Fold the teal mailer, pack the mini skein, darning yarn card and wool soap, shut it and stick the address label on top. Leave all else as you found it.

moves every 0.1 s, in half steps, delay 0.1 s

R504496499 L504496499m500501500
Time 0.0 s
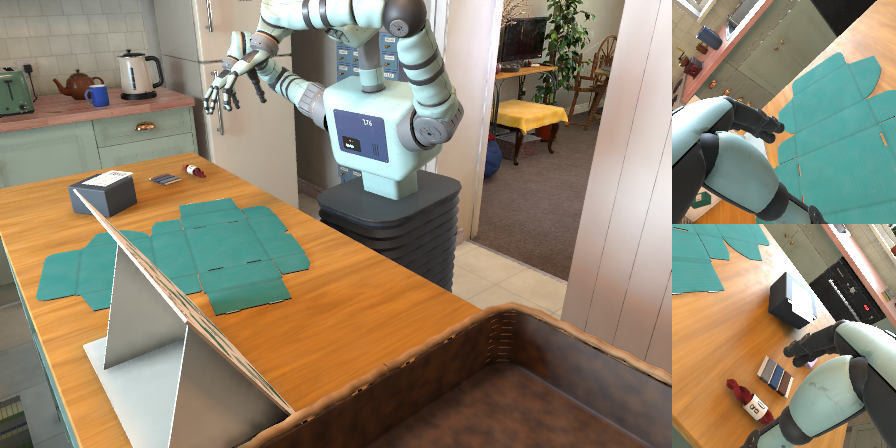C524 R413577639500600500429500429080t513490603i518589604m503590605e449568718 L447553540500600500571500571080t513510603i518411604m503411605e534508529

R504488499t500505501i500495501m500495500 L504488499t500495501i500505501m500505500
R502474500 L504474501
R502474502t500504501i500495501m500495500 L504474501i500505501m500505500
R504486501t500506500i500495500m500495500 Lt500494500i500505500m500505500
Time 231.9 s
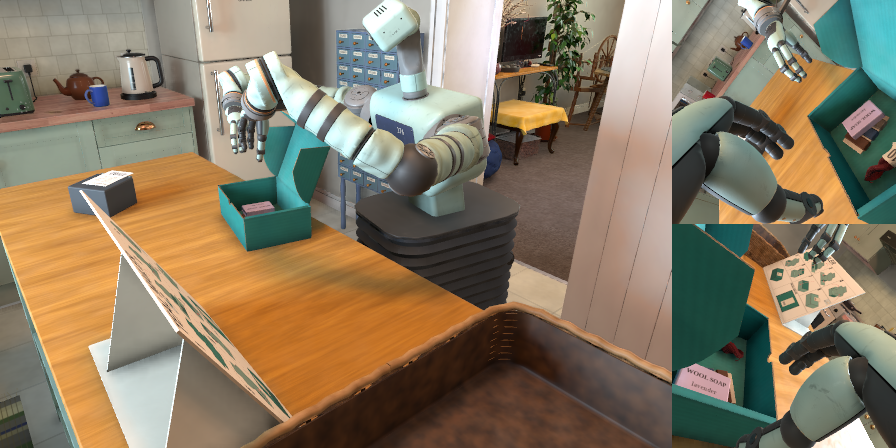C524 R438586568507597475503475403068t513498605i518580606m503580606e453569669 L457572500488598516549520415044t513489605i518433605m504432605e533570460

R546410485506506501500 L531592500529500513500
R544410486509506502500 L529590501527500511500
R546412487509506502500 L527586503525500512500
R554418484508506500500 L521568502520498510500
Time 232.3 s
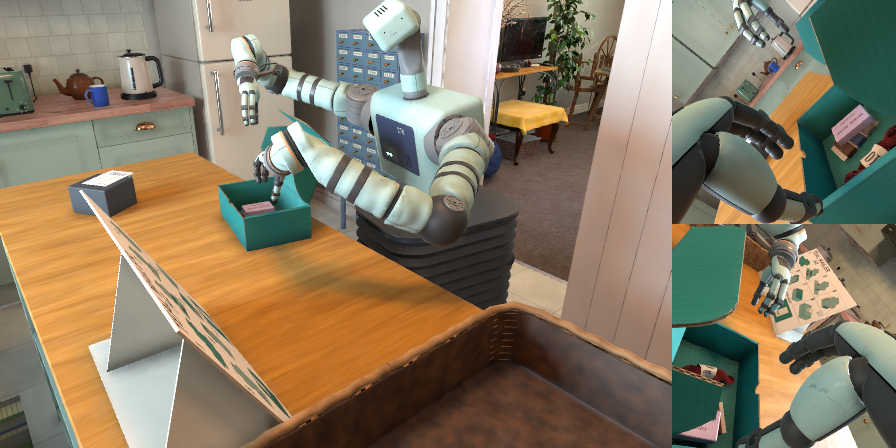C524 R448567565505598480499480402070t513498604i518580606m503580605e453557663 L463592501477591536546542422044t513489605i518433605m504432605e547592456

R563430480508506500500 L515546503514498508500
R577456475511508502500 L511522502507500503500
R589486473515510503500
R589512473517512503500
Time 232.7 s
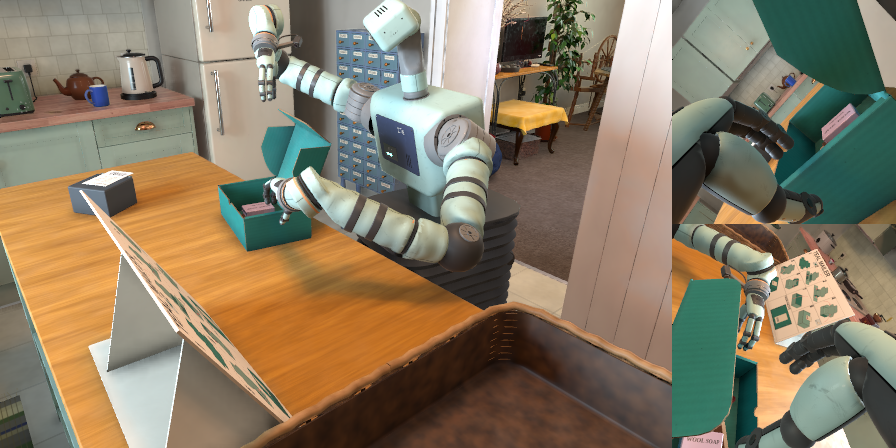C524 R461553561503599488494488401070t513498604i518580606m503580605e453545655 L466604502472585545544553428044t513489605i518433605m504432605e554604458

R581528474515512503500
R563528480511508502500
R544520487506504501500
R524510496504502499500
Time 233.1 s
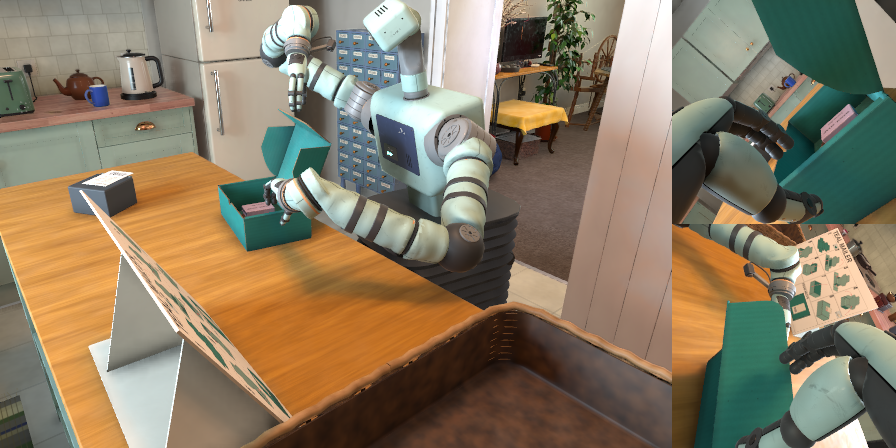C524 R478558555500600499486499401070t513498604i518580606m503580605e455536645 L466604501472585545544553428044t513489605i518433605m504432605e554604458

hold
hold
hold
hold
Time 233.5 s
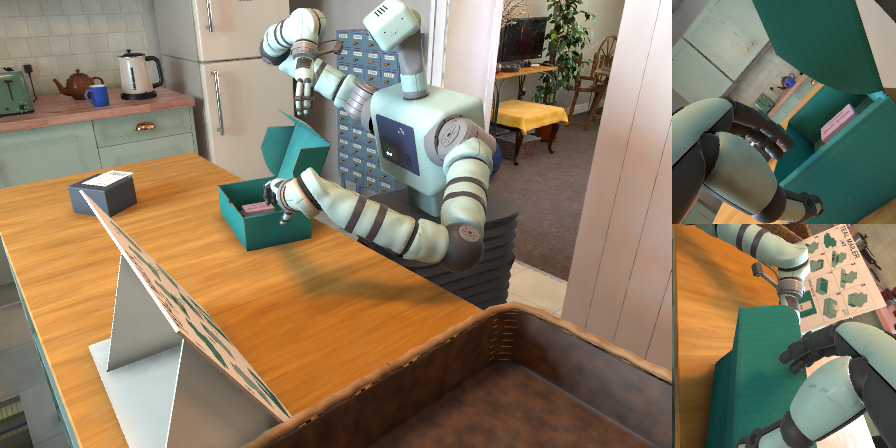C524 R481560554500600501485501401070t513498604i518580606m503580605e455535643 L466604501472585545544553428044t513489605i518433605m504432605e554604458

R502498502
L502506502
L502520502
L504524501
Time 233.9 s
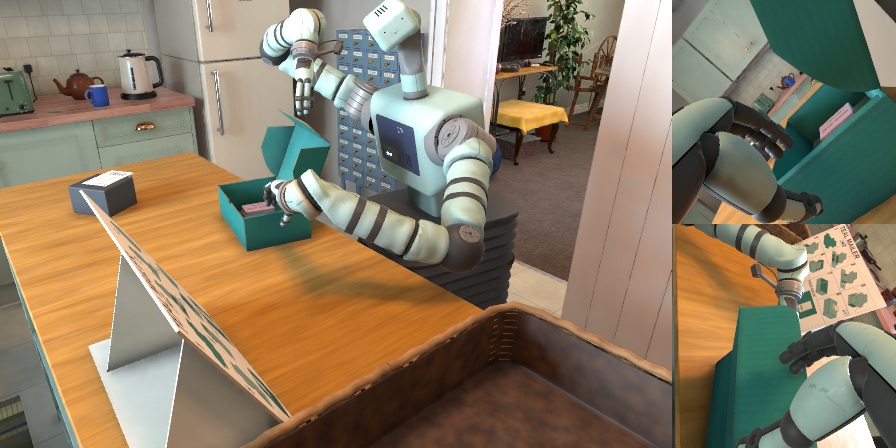C524 R481560554500600501485501401070t513498604i518580606m503580605e455535643 L466605501472585545544553428044t513489605i518433605m504432605e554605458

L504520501500502500500
R498504500 L502516502
R491516494 L500514502500500500500
R479520486500508500500 L500510502
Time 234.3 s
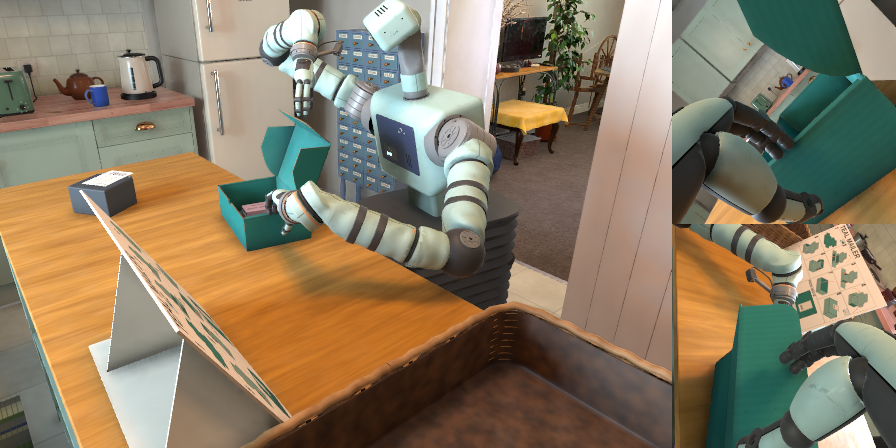C524 R481561554500600501485501401070t513498604i518580606m503580605e455535643 L467610501472584546544554428045t513489605i518432605m504432605e555608459

R466518480500520500500
R455514476498528500500m500501500
R450514473498530500500 Li500504500
R448520473500524502500
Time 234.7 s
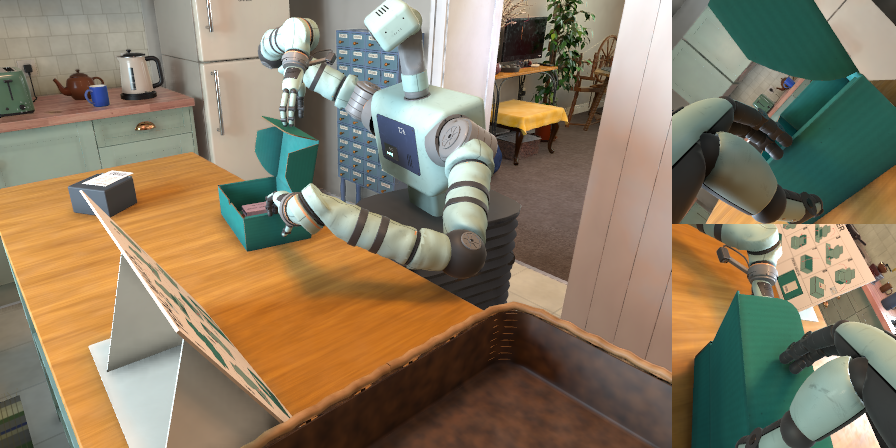C524 R473565549501600500470500405070t513498604i518580606m503581605e454536640 L467610501472584546543554428046t513489605i518429605m504432605e556608459

R446528476500514502500 Li500505500
R447536478 Li500506500
R445542480
R449544479502500500500 Li499507500
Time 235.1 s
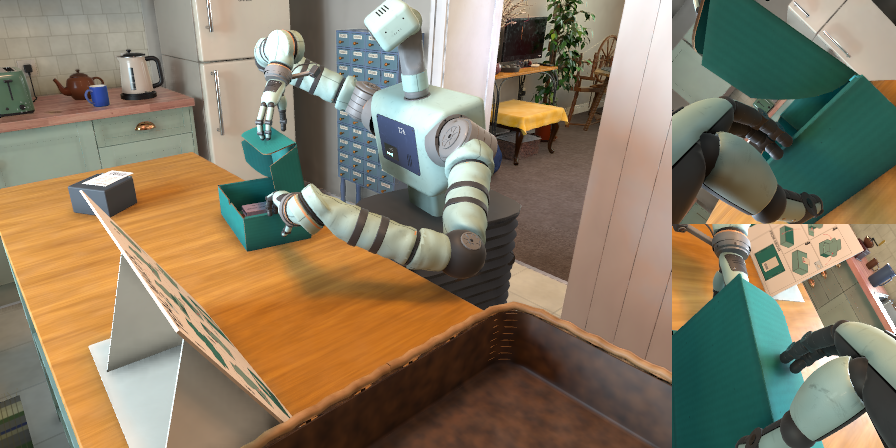C524 R461572542500600500461500408070t513498604i518581605m503581605e452540635 L467610501472584547543555428046t513489605i518430605m504432605e555608459

R454546480504500497500
R458548482507500497500 Li499507500
R462548483515500495500
R464550482523500492500 Li500508500
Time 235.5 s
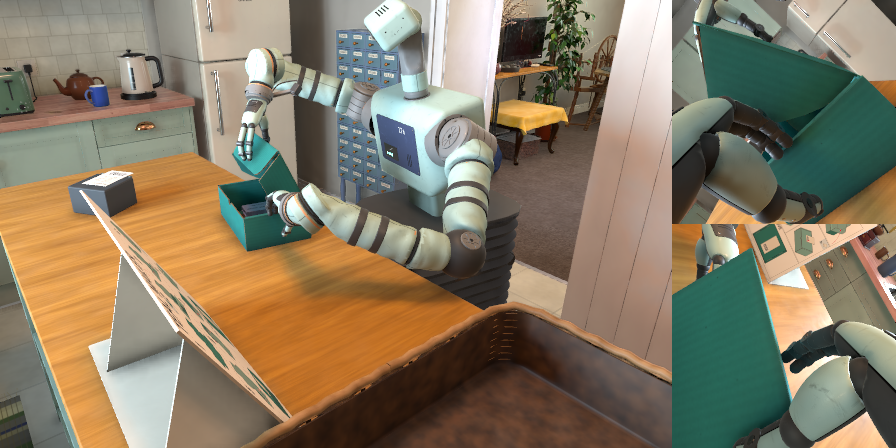C524 R451582538502600505461506408073t514495604i518582605m503581605e449547631 L467610501472584547543554428045t513489605i517431605m504432605e555608459

R466554482524500489500t497505501i500498500
R472550483524498489500t498505501
R479546488523498492500t498506501 Li500509500
R486542490517500493500t498507501i501497501
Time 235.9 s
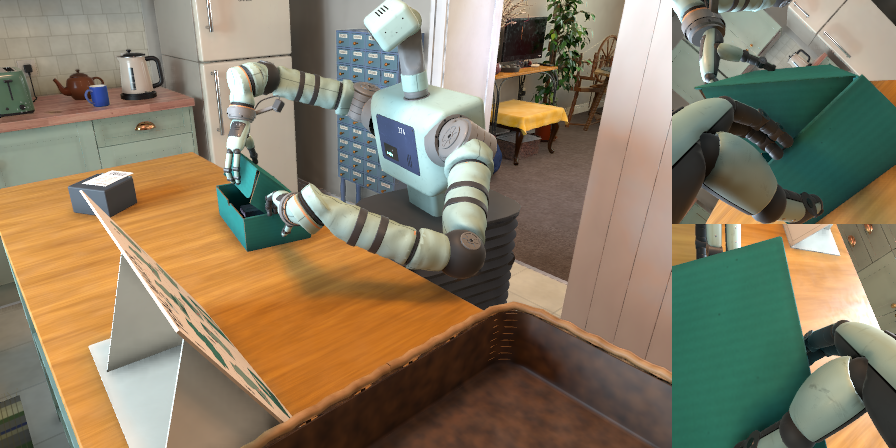C524 R444593534510596524462526411075t513494604i517582605m503581605e448551620 L467610501472584547543554428045t513489605i518430605m504432605e555608459

R489538494513500493500t499508501i501497501
R491528498509498496500i501496501 Li499510499
Rt501507501
Rt502507501 Li499510499
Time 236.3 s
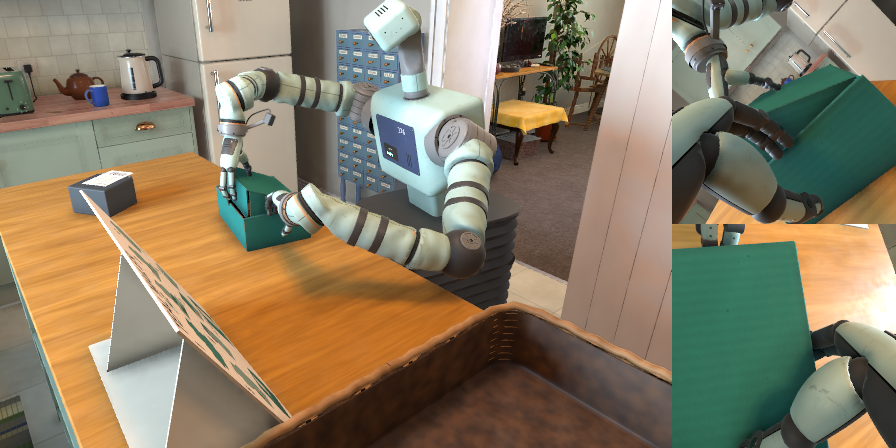C524 R441600533514593534464537414072t511497604i518582605m503581605e449555612 L467610501472584547543555428045t513489605i518431606m504432605e555608459

R502498502 Li499510499
Rt502507501i501496500 Li499511499
R497502496493500503500t502501502i501501501m500505500
R490506490481500508500t503501502i501502501
R483508485472498512500t503501501i501503500
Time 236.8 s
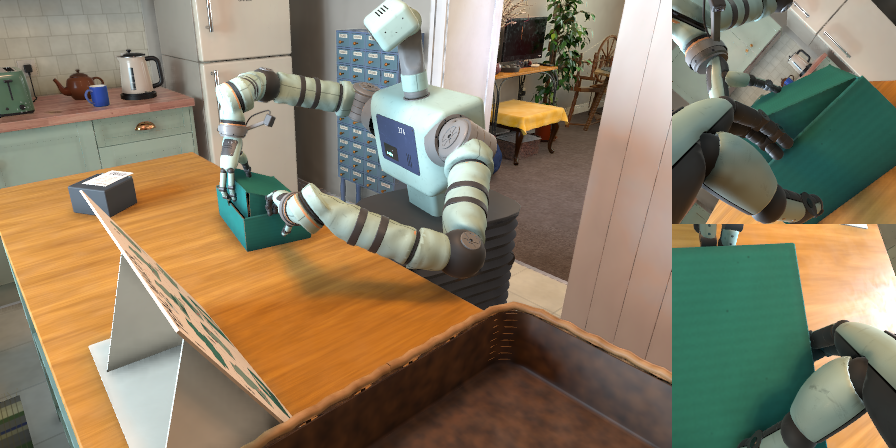C524 R441601533513594532463535414073t511496604i518581605m503582606e449555612 L467610501472584547543555428045t513489605i517431605m504433605e555608459

R479510486468498512500i500501500
R477508488466500513500i499501500
R478508492466500513500t500503501i499503499 Li500512499
R478508494468500514500 Li500512499
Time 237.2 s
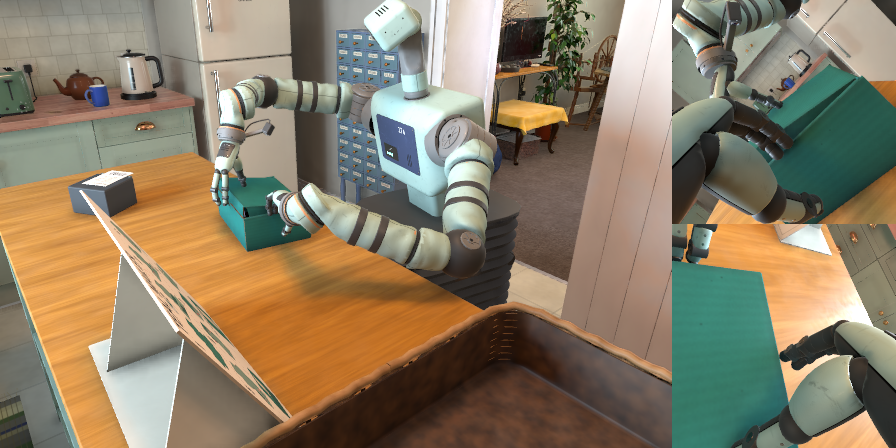C524 R436603528504599511461512409078t515494605i518583606m503586605e446561619 L467610501472584547543555428045t513489605i517431605m504433605e555608459

R481510496468500514500t499502500 Li500512498
R487508498474498511500t498502500 Lm499499500
Li500512498
R498502500t496502500
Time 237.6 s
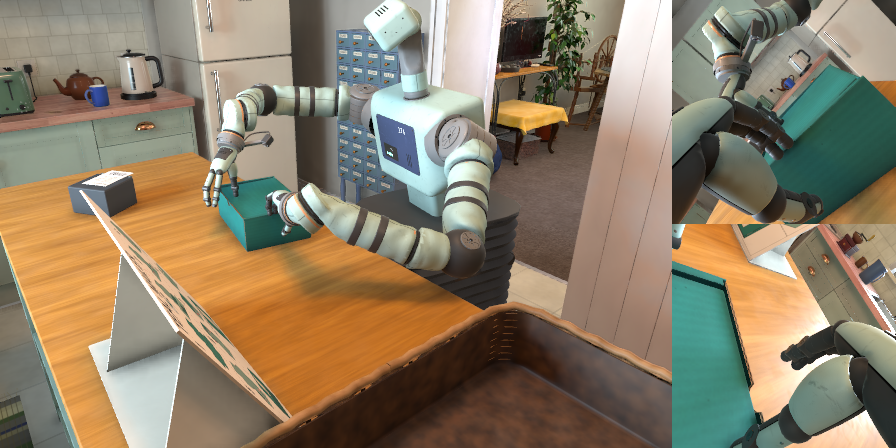C524 R432605527495599489461488409079t516494604i518584606m503586605e444568627 L467610502472584547543555428044t513489605i518432605m504433605e555608459

hold
Rt495502500
R500488502496506501500t496508501i500498499m500495500 L500494500t500495500i500504500m500505500
R498462502494518503500t497514501i500492500m500489500 L500474500i500501500
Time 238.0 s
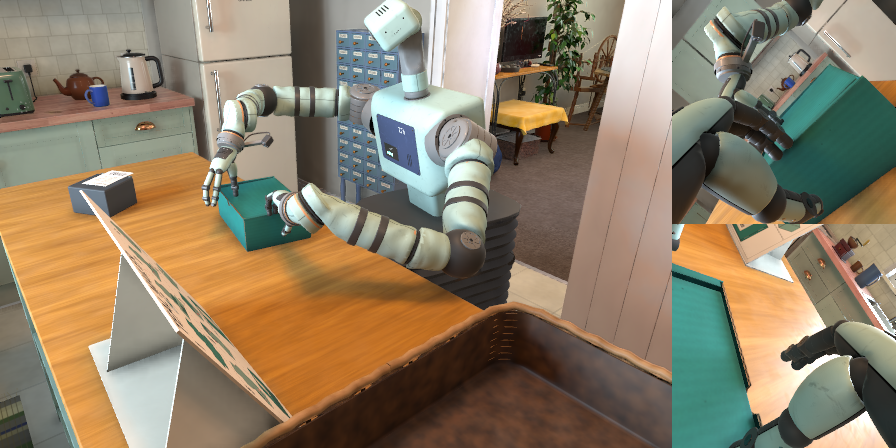C524 R432605526495599489461488409080t516492604i518584606m503586605e444569627 L467610502472584547543554428045t513489605i518432605m503433605e555608459

R492446510495528505500t500513500i500492499m500489500 L500458502
R478450525495534507500t500510500m500488500 L505452503t500495499m501505500
R463466540495536507500t500509500i500495499m500488500e503472518 L505462505t500495499i500498500m501505500
R448484549497536505500t500511500i500490500m500488500 L503480504t500495500m500505500
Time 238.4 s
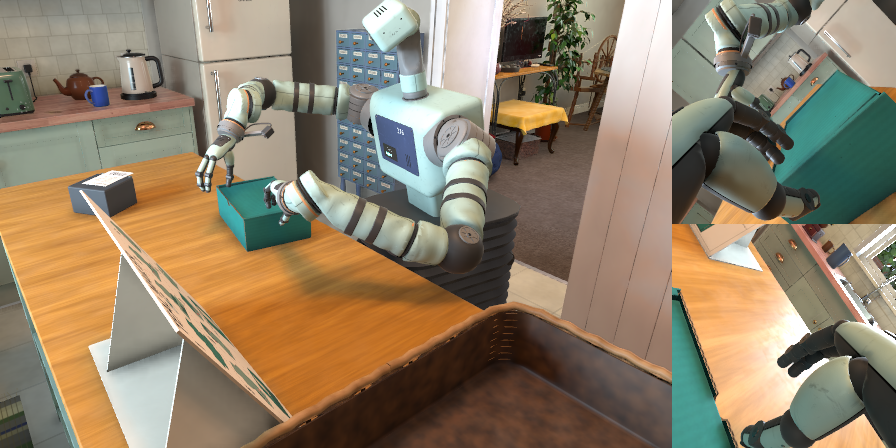C524 R428597528489599487445483418055t513507605i517575606m503574605e445563628 L466603501472585546544553428036t513485605i518433605m503438605e554604458

R440492550497536505500i500488500m500493500 Lm500505500
R438496550497536507500t500503500i500489500m500494500 Lt500497500m500505500
R439494552497536507500t500503500i500495500 Lt500496500m500505500
R441494552497536505500m500498500 Lt500496500m500505500
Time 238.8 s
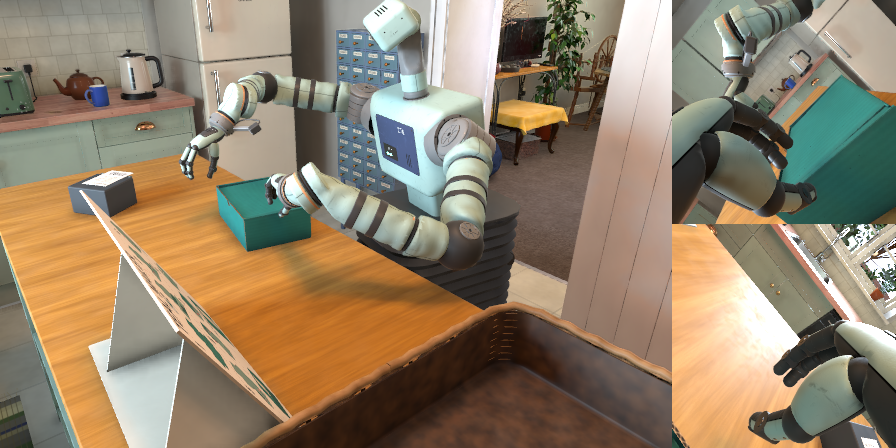C524 R415595539482598488425479437035t513516605i517564606m503563606e445560634 L466601501472585546544553428029t513480605i518432605m503444605e554603457

R441494552497536507500t500507498i500497499m500497499 Lt500496500m500505500
R440494550497536507500t500501500i500498500m500499500 Lt500496500m500505500
R440494550495538507500i500499500 Lt500496500m500504500
R440494550495538507500 Lt499496500
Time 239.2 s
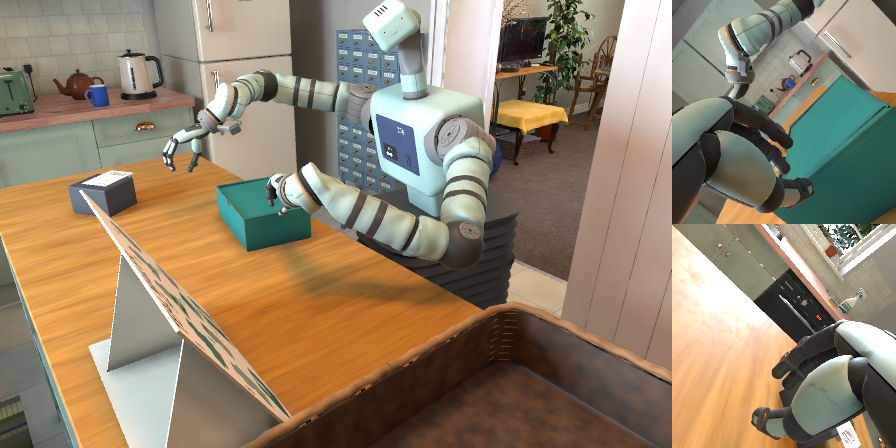C524 R401594550475597491412474460027t513520604i517560605m503560605e446560638 L467601501472585546544553428022t513475605i518432605m504450605e554603457

R440492550497536507500t500499500 Lt499496500
R440492550497536505500e501496494 Lt500496500
R440494550497536505500 Lt500499499i500502500m500501499
R440494550497536507500 Lt501495498i500506500m500503499
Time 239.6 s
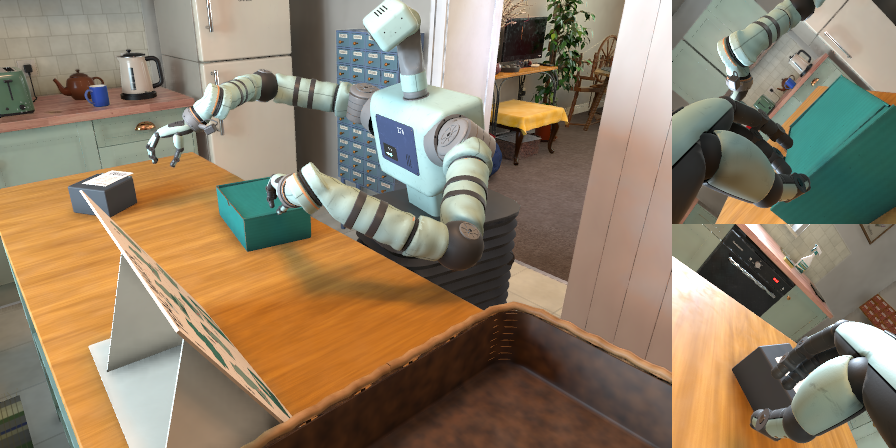C524 R387593561470595496406470487030t513518605i517560605m503560606e446559638 L466601501472585546544553428016t513471605i518432605m504452605e554603457

R440494550497536507500 Lt500498500i500505500m500501500
R440494550497536507500 L500498502i500505501m500500501
R442494550497536507500 Li500504500
R444494547497536507500 Li500505500m500499500
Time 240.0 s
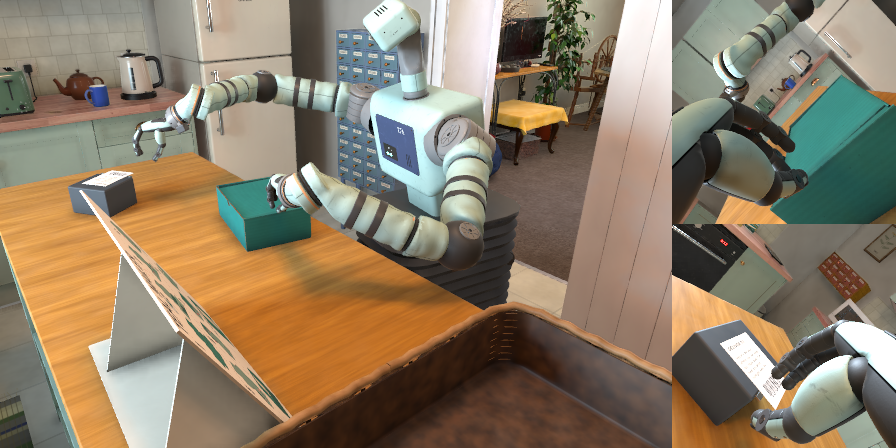C524 R373592572466594503407466514030t513518605i517560605m503560606e445560635 L466601501472585546544553428010t513468604i518437605m504454605e554603457

R453494540497530505500 Li500506500
R467494529499520504500 Li500505500
R483496517499512504500 Li500505500
R495498507 Li500506500
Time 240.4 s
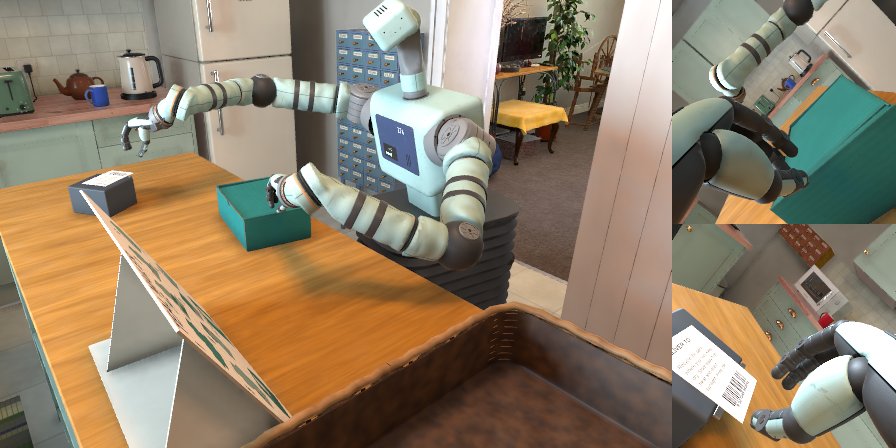C524 R362591581464593509414464535030t513518605i517560605m503560606e445562629 L466601501472585546544553428007t513468604i518443605m504453605e554603457

R501498504500500500500 Li500505500
Li500505500
R504496501 Lt500499500i500501500
R504504501501500508500 Lt500494498i500504498m500502499
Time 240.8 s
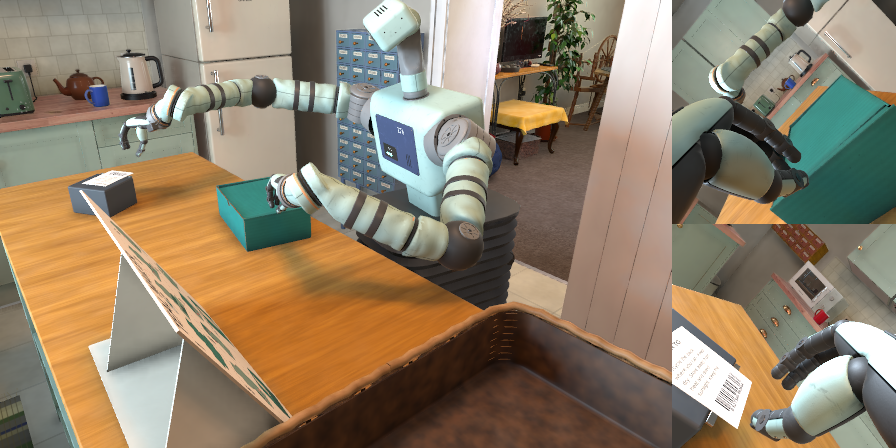C524 R361591582464593509415463537030t513518605i517560605m503560606e445562628 L466601501472585546544553428005t513468604i518449605m504453605e554603457

R504518501504500522500 Lt500499500i500501500m500499500
R506528501508500529500e497518507 Lt500501500i500503500m500500501
R508530500508500531500 Lm500499501
R506530501508500531500
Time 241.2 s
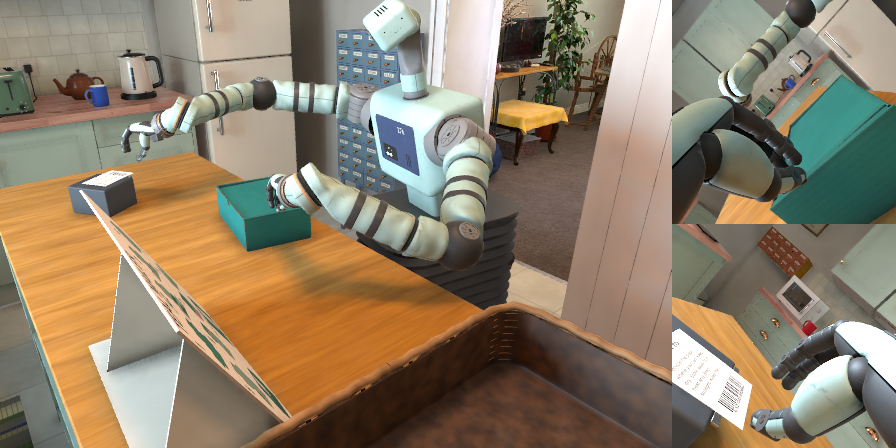C524 R361595581452587512420451536030t513518605i517560605m503560606e445564630 L466601501472585546544553428001t513466604i518451605m503453605e554603457

R506530501508500533500
R506532501508500533500
R504532501508500531500
R501528504508500531500
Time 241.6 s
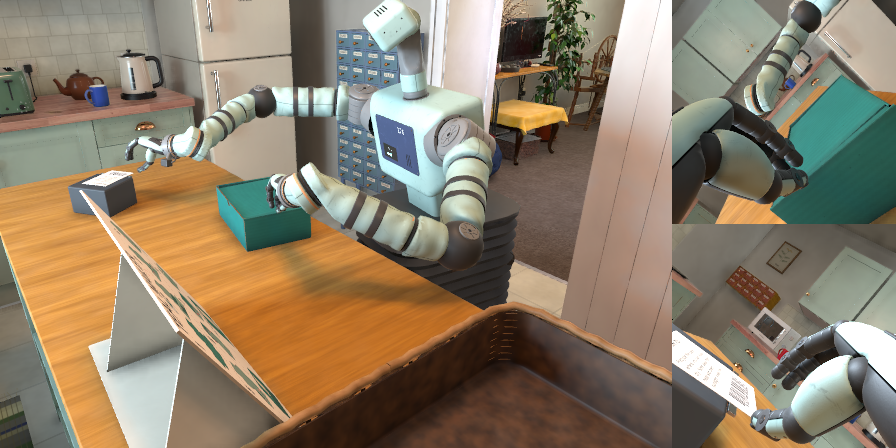C524 R362602581432571517435431532030t513518605i517560605m503560606e444571630 L466601501472585546544553428002t513468604i518453605m503453606e554603457

R499524504508500531500
R491518506504500524500
R479512508502500512500
R474506511
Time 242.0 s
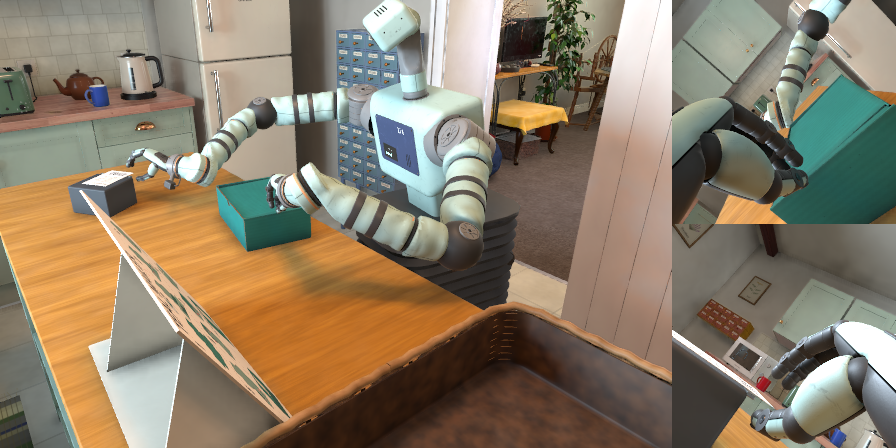C524 R360607582419554520452417528030t513518604i517560605m503560606e444579628 L466601501472585546544553428002t513468604i518453605m503453606e554603457

R471500510e503502473
R477496508e502500477
R491496506e501502485
hold
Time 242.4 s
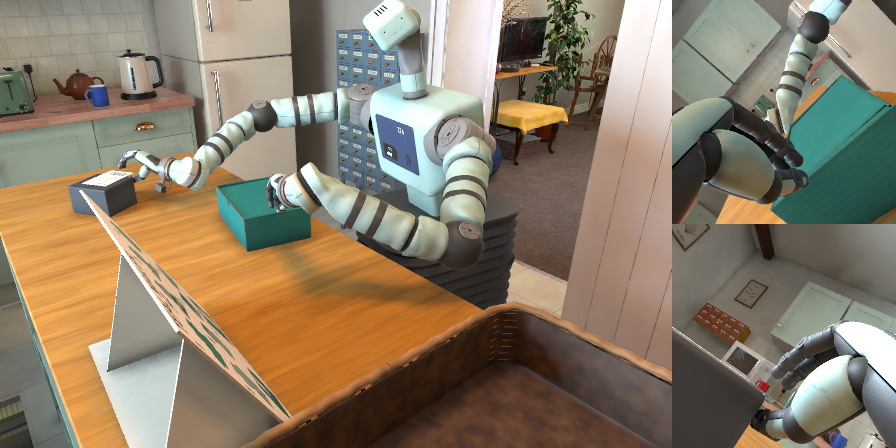C524 R353608584418553520453416528030t513518605i517560605m503560606e445579624 L466601501472585546544553428002t513468604i518453605m503453606e554603457

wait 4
R503498504
hold
hold
hold
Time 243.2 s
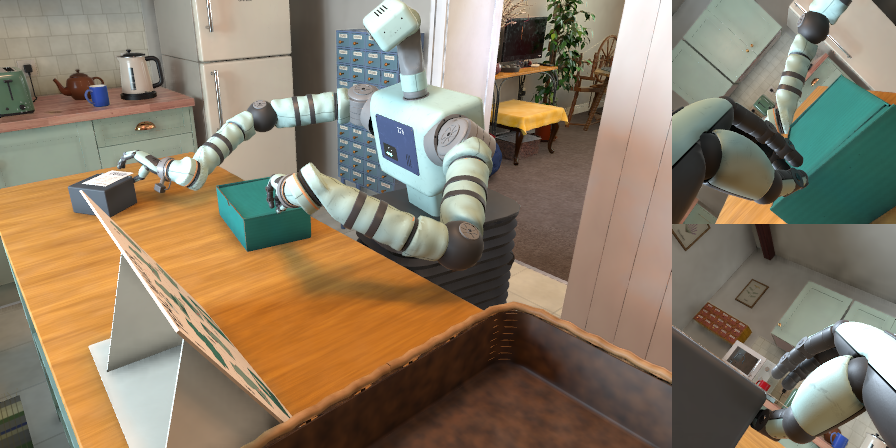C524 R353609584418553520453416528030t513518604i517560605m503560606e445579624 L466601501472585546544553428002t513468604i518453605m503453606e554603457

Rt500505500i500495500m500494500 L508482511487498494500
L512466520475494488500
Rt500505500i500494500m500494500 L515460524471492485500
Rt500505500i500494500m500494500 L515462526471494485500
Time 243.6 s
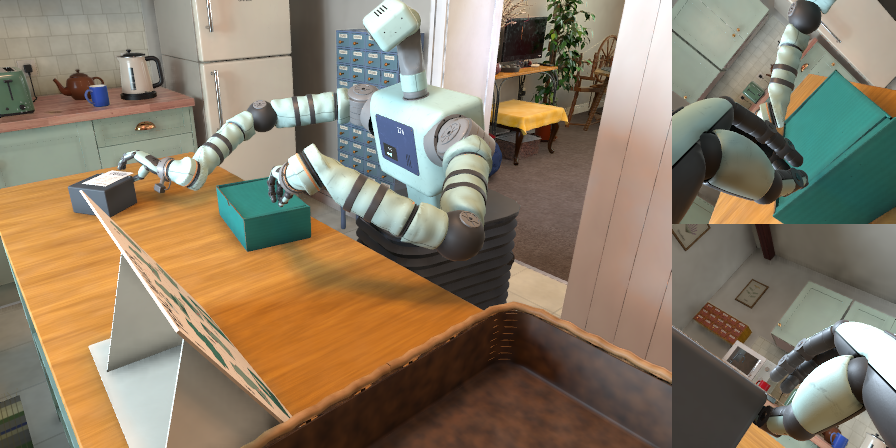C524 R353609584418553520453416528022t513522605i517557605m503556606e445579624 L468597504476591534549542423002t513468604i518453605m503453606e553597456

R503496504t500504500i500494500m500494500 L515462524471494487500
Rt500504500i500494500m500494500 L513462524471494487500
Rt500504500i500494500m500494500 L512462522471494485500
Rt500505500i500494500m500494500 L512466520473494487500
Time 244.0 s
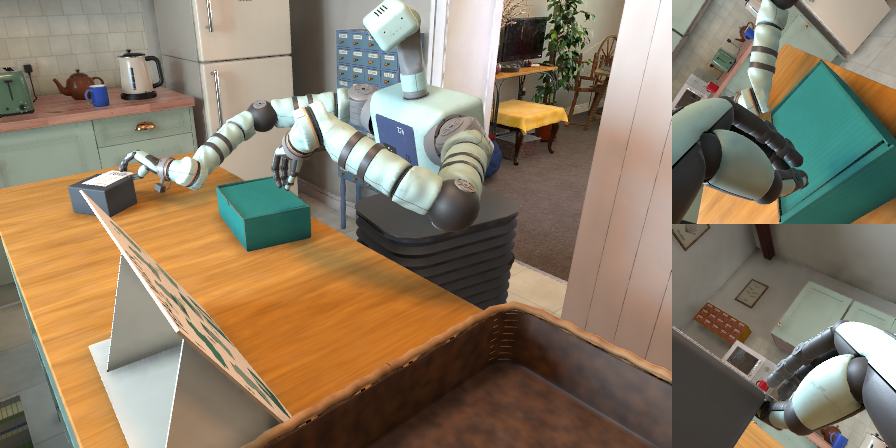C524 R353609584418553520453416528011t513526605i517550606m503549606e445579624 L471590508486598512556518419002t513468604i518453605m503453606e549582454

Rt500505500i500494500m500494500 L509478513484496493500
Rt500505500i500494499m500495499 L505490505496498499500
R504496501t500505500m500499499
Rt500505500
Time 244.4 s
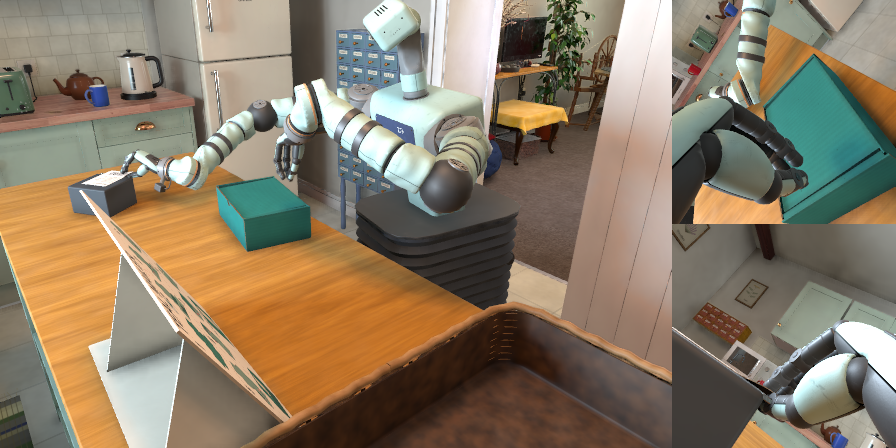C524 R353608584418553520453416528001t513531605i517544606m503545607e445579624 L472586509490600502559507419002t513468604i518453605m503453606e546573455

R503488507t500503499i500497499m500496498
R504476511t501508497i500494498m500494498
R507462515t500512494i499491496m501493497
R509450515t499513494i499491496
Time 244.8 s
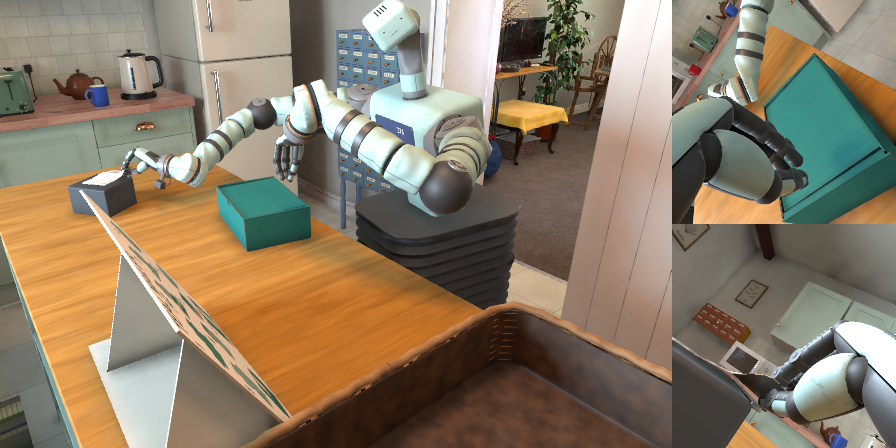C524 R353606585418553520453416528000t514533605i518543605m503543605e444578626 L472587509490600502559507419002t513468604i518453605m503453606e546573455

R507442515t500514494i499491496
R507438513t500513495m500496499e499468515
R514440508500498500500e501462518
R519446503500494498500
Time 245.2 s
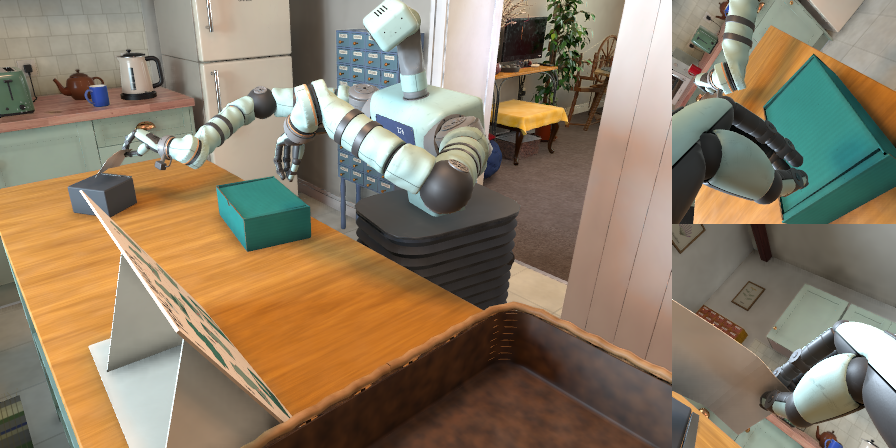C524 R355593588418553520452416528000t514533604i517542605m504542605e444571631 L472587509490600502559507419002t513468604i518453605m503453606e546573455

R528458495500484492500m500496498
R534472487502472487500
R539482480501468485500
R544486475501468485500
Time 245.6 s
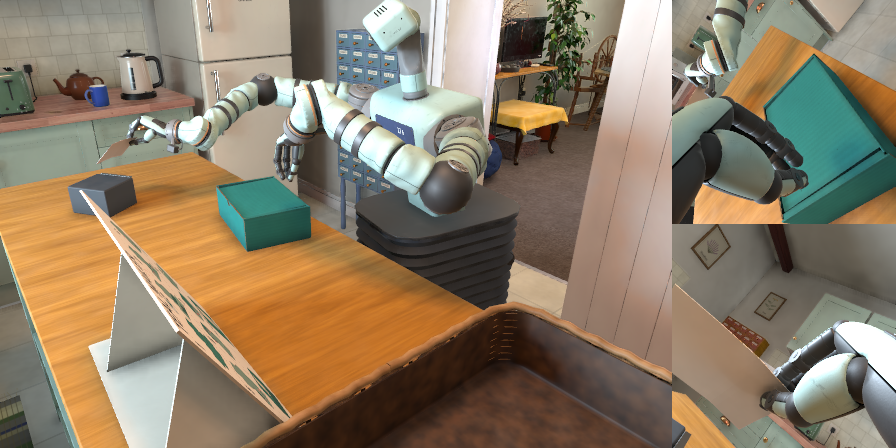C524 R361586585419559508443420519000t514533604i517542605m504541605e445563640 L472587509490600502559507419002t513468604i518453605m503453606e546573455

R544488473501468485500
R544488473501466485500e512472530
R544490473499466484500e513470528
R542490474499468484500
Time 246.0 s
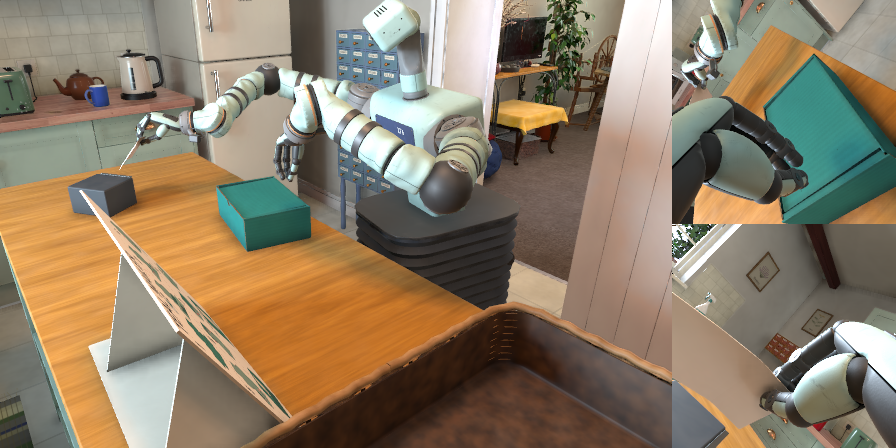C524 R371584578427567489432426502000t514533604i517542605m504541605e448557649 L472587509490600502559507419002t513468604i518453605m503453606e546574455

R542488474501468485500
R544490473501466485500
R545490471500466488500
R545490471500466492500
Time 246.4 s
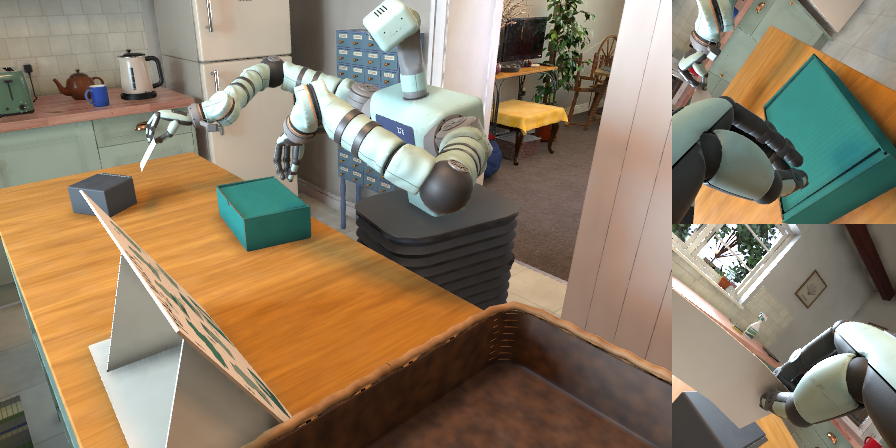C524 R380583572439575473426434484000t514533604i517542605m504541605e451552656 L472587509490600502559507419002t513468604i518453605m503453606e546574455

R545490471501464496500
R545492471500464498500
R545494471498464500500
R545494471498464500500e506494509
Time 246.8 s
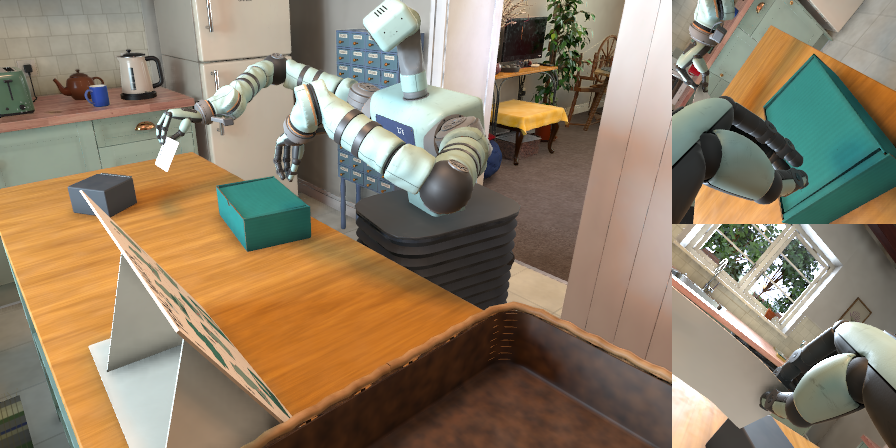C524 R390582565450576459432436464000t514533604i517542605m504541605e453551660 L472587509490600502559507419002t513468604i518453605m503453606e546574455

R547494471500464498500e505492505
R547494469500464498500e500500500
R545496469500464500500e498504498
R545494469500462500500e499496496
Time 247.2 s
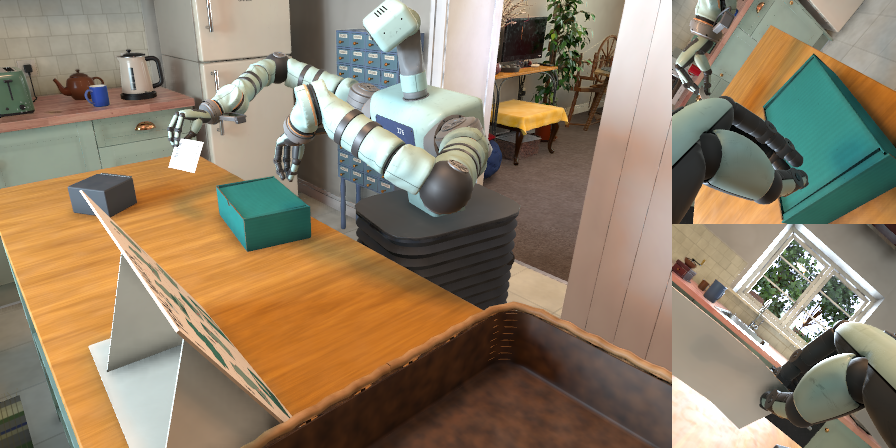C524 R401581557464576447443436447000t514533604i517542605m504541605e454550662 L472586509490600502559507419002t513468604i518453605m503453606e546574455

R547496469498462498500
R547496469498464498500
R545496469500464498500
R545496469500464500500t499512496
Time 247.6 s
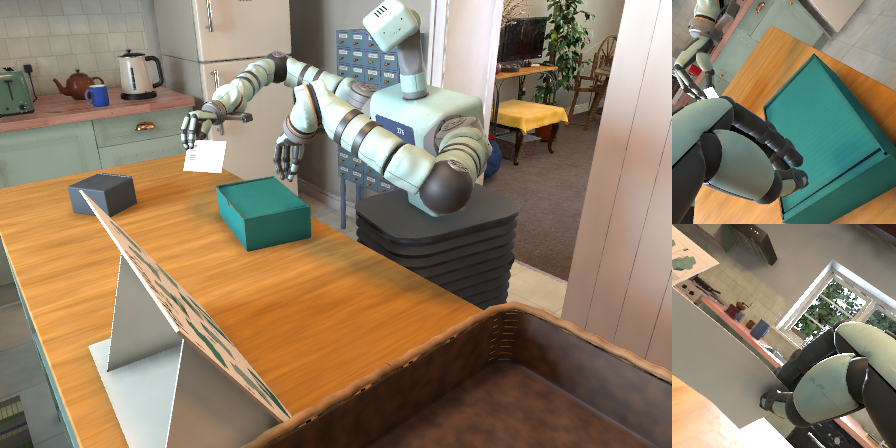C524 R411581550480576438460436434000t514533604i517542605m504541605e454550661 L472587510490600502559507419002t513468604i518453605m503453606e546574455

R545496469494466499500
R545500469489466498500
R541500472487466496500
R541500472487466496500
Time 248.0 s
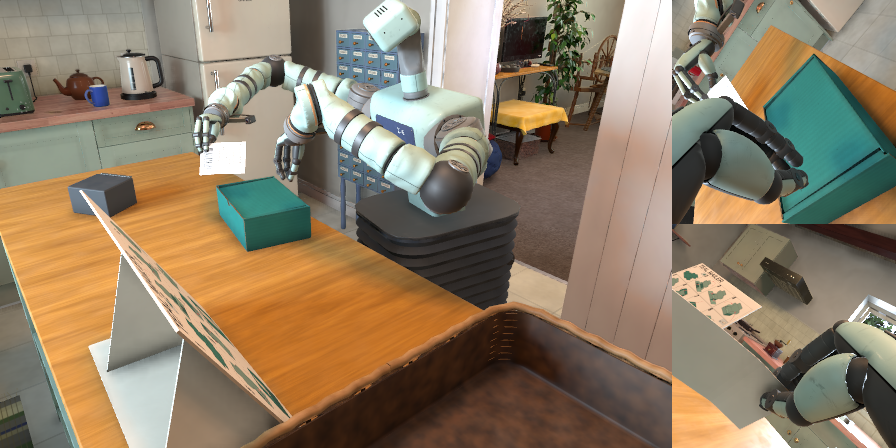C524 R421581543498573432478433429000t513533604i517542605m504541605e452552657 L472587509490600502559507419002t513468604i518453605m503453606e546574455

R539500472485468497500
R541500472485468497500
R543502471485468497500
R541502472485468495500
